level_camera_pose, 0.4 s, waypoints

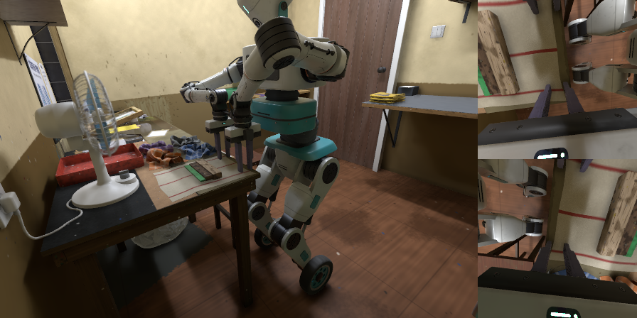R -90 369 954, -1 100 0, -84 0 -54, 31. L 2 366 803, 0 100 0, 85 0 53, 32. Base. Camera 1134, -2 38 93, 100 6 0
R477592489499600500416500446031 L501591451500600500585500553032 B500500500

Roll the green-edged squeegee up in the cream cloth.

R477593489500600500415500447032 L501592451 B499500500
